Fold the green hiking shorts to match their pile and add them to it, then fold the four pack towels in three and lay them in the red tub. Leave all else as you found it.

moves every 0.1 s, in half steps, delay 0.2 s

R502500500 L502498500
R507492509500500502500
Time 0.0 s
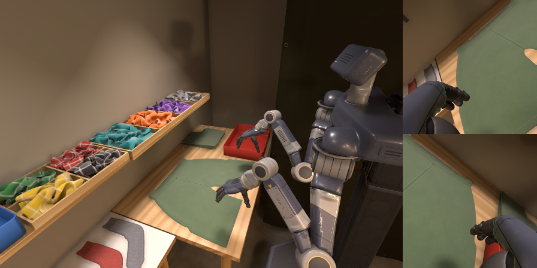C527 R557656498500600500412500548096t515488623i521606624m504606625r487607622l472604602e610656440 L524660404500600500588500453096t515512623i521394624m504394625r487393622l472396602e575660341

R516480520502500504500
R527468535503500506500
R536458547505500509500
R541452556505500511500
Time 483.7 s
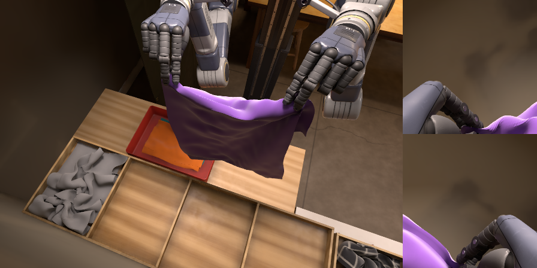C562 R485590328489565425490424436000t516537626i525550626m507552628r490543556l478542551e510650385 L537583309455565438538576552000t515464625i524452625m506451625r490457556l478458551e598642350

hold
hold
R490502498
R497500504
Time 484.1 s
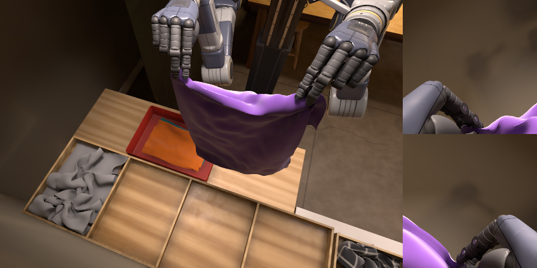C562 R488589329489564424491424436000t516537626i525550626m507552628r490543556l478542551e511650386 L541582310455564438538577552000t515464625i524452625m506451625r490457556l478458551e599642350

hold
L507496507
hold
R504496503 L506496503
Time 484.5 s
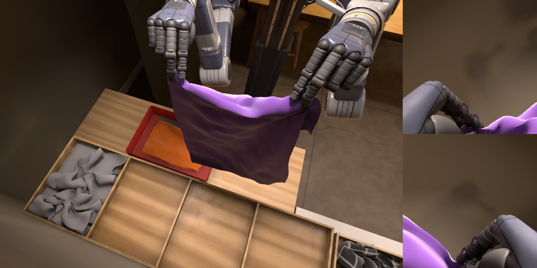C562 R488589329489564424491424436000t516537626i525550626m507552628r490543556l478542551e510650386 L540582310455564438538577552000t515464625i524452625m506451625r490457556l478458551e598642350

R509492507 L513492506
R520486515498500500500 L526484514498500502500
R535478526496500501500 L543478525
R548474532496500501500 L554476529498500502500
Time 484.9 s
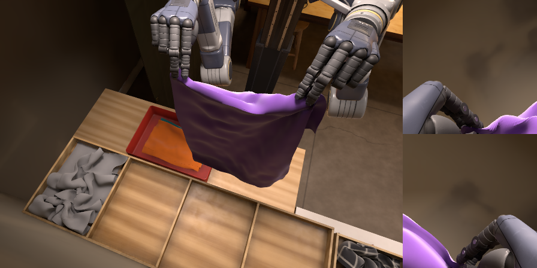C562 R490588330489564424491423437000t516537626i525550626m507552628r490543556l478542551e511649385 L543580311455564438537577551000t515464625i524452625m506451625r490457556l478458551e600641350

R557476535496500501500 L564476532496500501500
R562482532496500501500 L568480531495500503500
R563488522496500501500 L572488519495500503500
R564498508496500499500 L570500505496500501500
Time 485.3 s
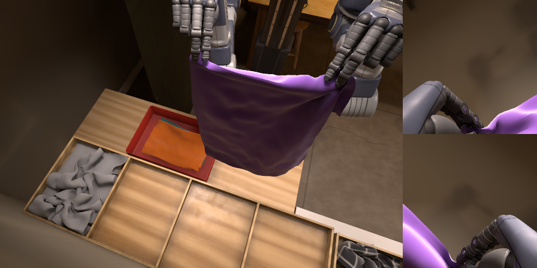C562 R502583337488561422491421439000t516537626i525550626m507552628r490543556l478542551e516647384 L556575317453561436536579549000t515464625i524452625m506451625r490457556l478458551e605639348

R555520494502500498500 L562520491500500500500
R547540485506500499500 L553540482505500497500
R539552486508500499500 L545552483507500495500
R530558488508500499500 L539556486507500495500
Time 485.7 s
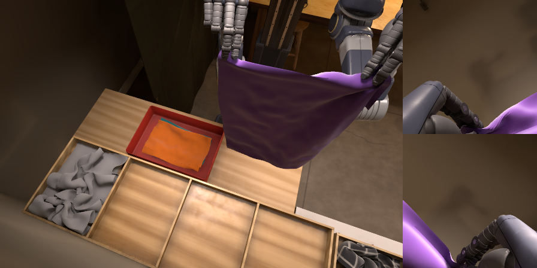C562 R514587336488562422491422439000t516537626i525550626m507552628r490543556l478542551e523652385 L570580315453561436536579549000t515464625i524452625m506451625r490457556l478458551e612644348

R526560492508498499500 L530558490505500495500
R521562493508500499500 L523562493505500497500
R515564494507500497500 L517564495507500497500
R511566494509500497500 L511564494507500495500
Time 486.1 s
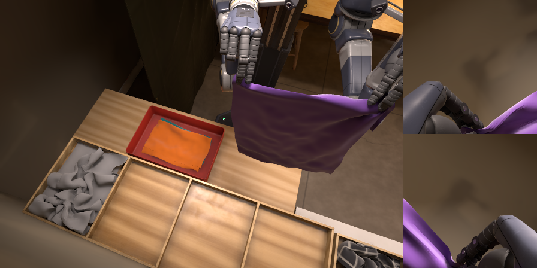C562 R521601333489567427491426434000t516537626i525550626m507552628r490543556l478542551e526662388 L578594312455565438538576552000t515464625i524452625m506451625r490457556l478458551e616656350

R506566489508502499500 L506564489507498493500
R500564484508502499500 L500564484507498493500
R495562479508502499500 L495562479507498495500
R492560474508502499500 L492560474507498495500
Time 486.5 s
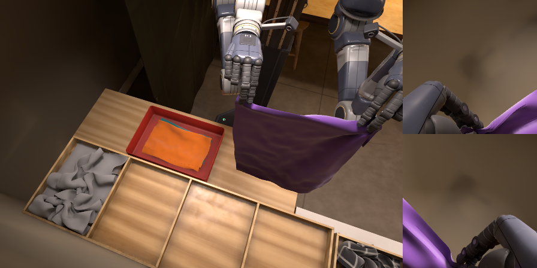C562 R523616330489571431489430429000t516537626i525550626m507552628r490543556l478542551e526674394 L580609309458570442541572557000t515465625i524452625m506451625r490457556l478458551e618668354

R488560470509502497500 L490558470507498493500
R487558468509502497500 L489556468507498495500
R485556465508502499500 L485554465505498495500
R485552465506500499500 L485552463505498495500
